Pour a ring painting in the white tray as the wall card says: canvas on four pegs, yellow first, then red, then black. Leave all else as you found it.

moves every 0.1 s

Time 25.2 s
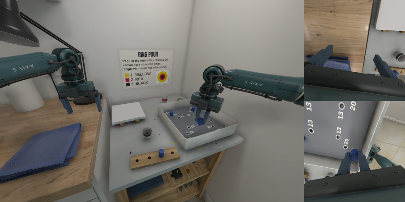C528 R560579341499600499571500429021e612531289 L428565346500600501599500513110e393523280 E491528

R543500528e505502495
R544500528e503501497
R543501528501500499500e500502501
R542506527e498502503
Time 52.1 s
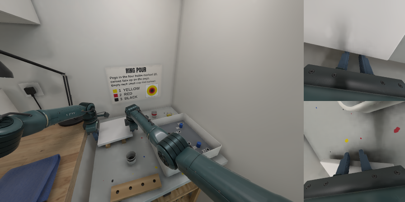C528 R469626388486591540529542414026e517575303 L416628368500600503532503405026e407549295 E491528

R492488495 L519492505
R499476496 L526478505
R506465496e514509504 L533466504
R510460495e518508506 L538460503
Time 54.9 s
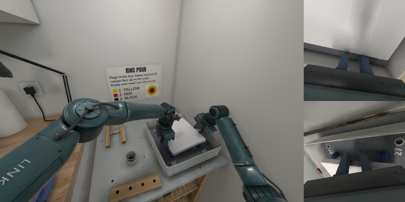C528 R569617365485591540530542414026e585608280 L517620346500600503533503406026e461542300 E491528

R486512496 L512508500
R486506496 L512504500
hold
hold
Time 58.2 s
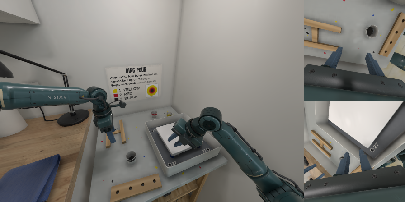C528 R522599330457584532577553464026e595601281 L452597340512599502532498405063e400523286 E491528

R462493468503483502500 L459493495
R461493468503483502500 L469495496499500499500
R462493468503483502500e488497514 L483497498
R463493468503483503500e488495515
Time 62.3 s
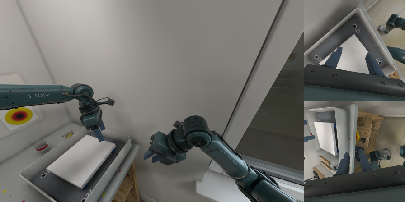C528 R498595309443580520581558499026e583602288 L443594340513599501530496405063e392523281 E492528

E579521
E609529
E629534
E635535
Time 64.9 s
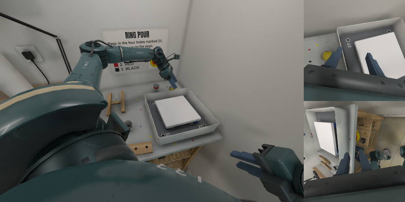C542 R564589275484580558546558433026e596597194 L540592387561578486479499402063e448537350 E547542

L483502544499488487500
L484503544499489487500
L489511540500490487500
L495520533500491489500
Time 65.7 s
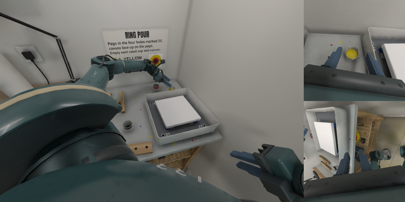C542 R564589275484580558546558433026e596596194 L537604409579562498498500400063e451549351 E547542

hold
hold
L506511501500500500497
L511524502e518511502
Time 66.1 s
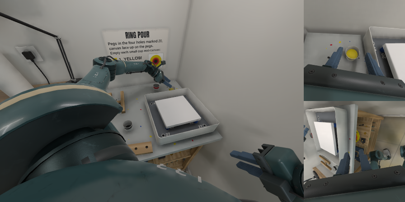C542 R564589275484580558546558433026e597596194 L538607409579562498498500400060e452550351 E547542

L515533501500500500497e523515501
L515534500
L511526499500500500497
L506516500
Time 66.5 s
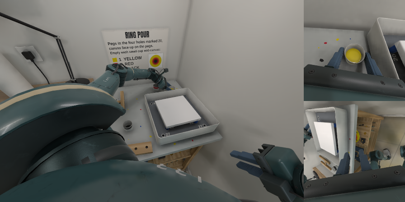C542 R564589275484580558546558433026e596596194 L543619409579562498498500400054e462558351 E547542

L503507501500500500497
hold
L500500500500500500497
hold
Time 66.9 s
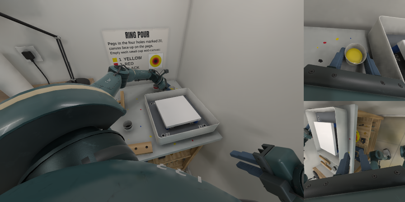C542 R564589275484580558546558433026e596596194 L544621409579562498498499400048e464559351 E547542

L500500500501500500497
hold
L500500500500500500497
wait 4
L500495500
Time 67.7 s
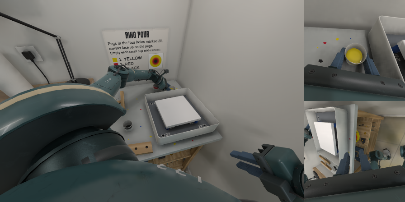C542 R564589275484580558546558433026e596596194 L544620409579562498498500400045e464559351 E547542

L500487500
L499471501
L500457499
L499454492500502501500
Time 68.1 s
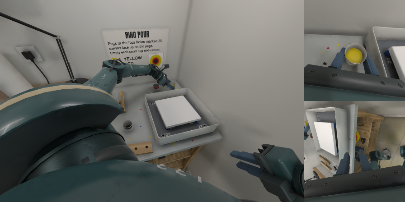C542 R564589275484580558546558433026e596596194 L544609409579562498498500400045e459552352 E547542

L498459483500505502500
L496474469500510503500
L494490455501514504500
L492499449501516505500
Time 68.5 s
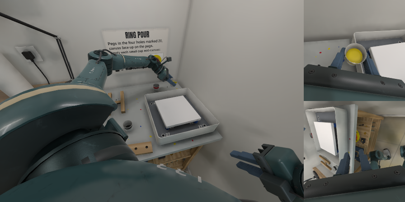C542 R564589275484580558546558433026e596596194 L542597396575565489485501401045e449544351 E547542

L492501448502517505500
L493501449502517505500
L492501449502516505500e486493495
L492501449502516505500e487492495
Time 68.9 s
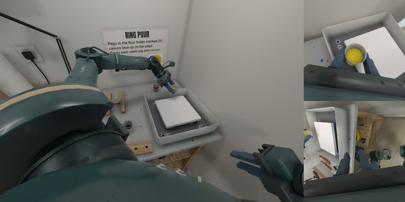C542 R564589275484580558546558433026e596596194 L538598373565571474461502408045e441541349 E547542

L492501451502516505500
L493501458502514504500
L495501467502511503500
L497500482501506501500
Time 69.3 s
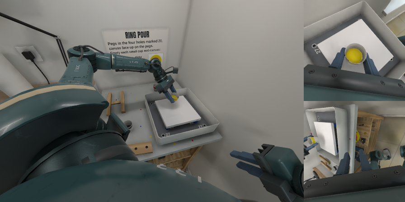C542 R564589275484580558546558433026e596596194 L535598355554576465443503418045e437540347 E547542

hold
hold
hold
L500501501503500504500
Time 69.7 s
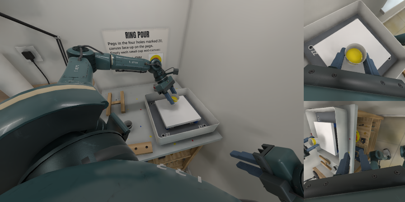C542 R564589275484580558546558433026e596596194 L534598354554576464442503419045e437540347 E547542

L500501502506500507500
L499501502509501510500
L498502503511500512500
L498502502512500513500
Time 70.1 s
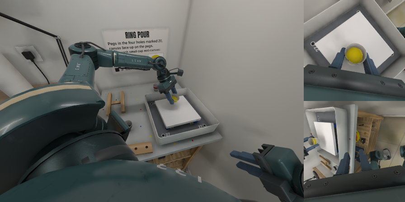C542 R564589275484580558546558433026e596596194 L534599355542587474441505420045e440537348 E547542

L498501502512500513500
L498501502512500513500
L498500502512500513500
L499500502510500512500
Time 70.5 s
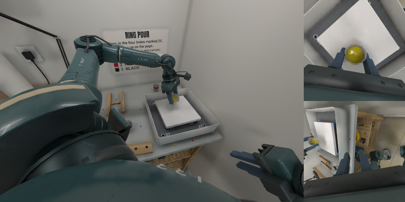C542 R564589275484580558546558433026e596596194 L533599356525597492440509421045e447532349 E547542

L499500502509500510500e518488502
L499501501508500509500
L499500500508500509500
L499500500509500509500
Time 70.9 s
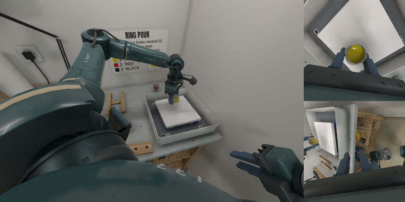C542 R564589275484580558546558433026e596597193 L533600356510599505438510422045e454527350 E547542

L500500500509501509500
L500500500508501509500
L500500500508500509500
L500500501508500510500
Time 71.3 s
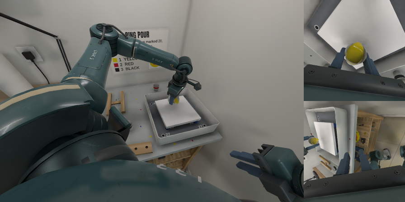C542 R564589275484580558546558433026e596597193 L533600356497598518436512424045e463524350 E547542

L500499500508500510500e520499500
L500500499509500509500
L500500499509500509500
L500500500508500509500
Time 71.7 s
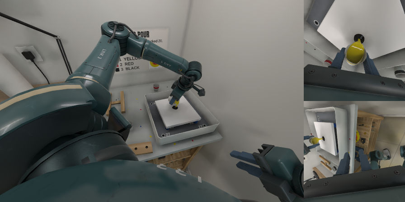C542 R564589275484580558546558433026e596597194 L533600356484594531435514425045e472523349 E547542

L500500500508500509500
L501500499508500509500e522502497
L501500499509500509500e521507498
L501499499509500510500
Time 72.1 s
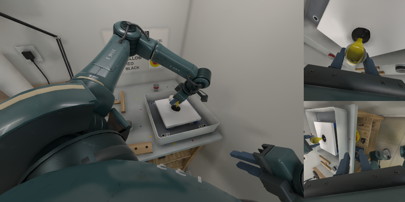C542 R564589275484580558546558433026e597596194 L533599356472586543433514427045e481523348 E547542

L501498499508500509500
L501498499508500509500
L501497499508500509500
L502497499508500509500
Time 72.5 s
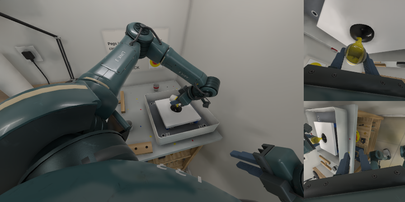C542 R564589275484580558546558433026e597596194 L533598355460575553431514429045e491523345 E547542

L502497499508500509500
L501498499508500509500
L501498499508500509500e521500490
L501498499507501508500
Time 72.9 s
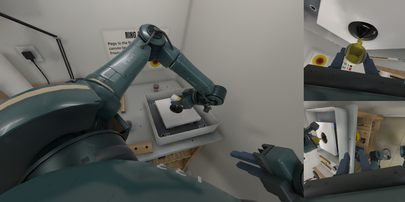C542 R564589275484580558546558433026e596596194 L534598355451562562429513431045e501524340 E547542

L502497498507501507500
L501498498507500507500
L502498499507500508500
L502498499507500508500
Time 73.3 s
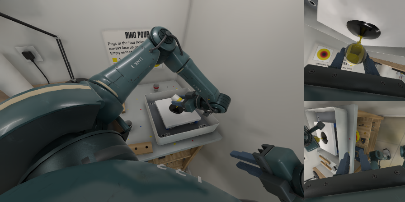C542 R564589275484580558546558433026e596597194 L535597354445549568427513432045e508526337 E547542

L502498498506500507500
L501498499505500506500
L501499499504500504500
L501500499503500502500
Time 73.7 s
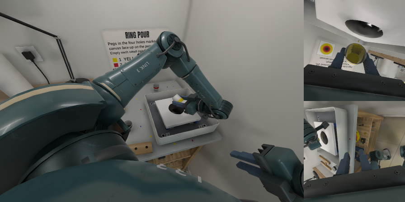C542 R564589275484580558546558433026e596597194 L535596354441538572426512433045e512528334 E547542

hold
hold
hold
hold
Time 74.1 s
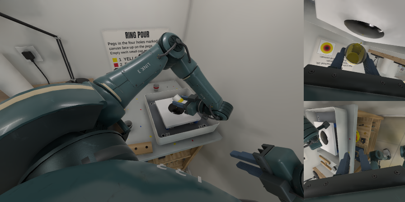C542 R564589275484580558546558433026e596597194 L535596354441537572426512433045e513529333 E547542

hold
hold
hold
hold
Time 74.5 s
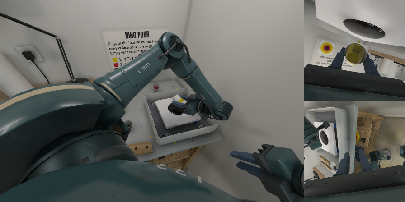C542 R564589275484580558546558433026e596597194 L535596354441537572426512433045e513529333 E547542

hold
hold
hold
hold
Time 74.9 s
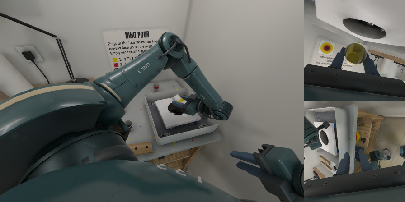C542 R564589275484580558546558433026e596597194 L535596354441537572426512433045e513529333 E547542

hold
hold
hold
hold
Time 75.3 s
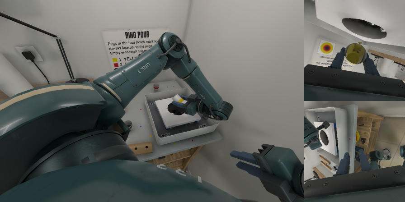C542 R564589275484580558546558433026e596597194 L535596354441537572426512433045e513529333 E547542

hold
hold
hold
hold
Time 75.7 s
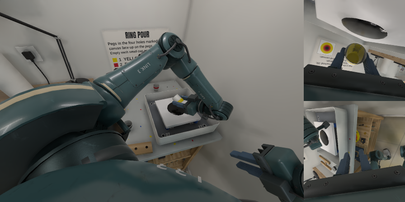C542 R564589275484580558546558433026e596597194 L535596354441537572426512433045e513529333 E547542

hold
hold
hold
hold
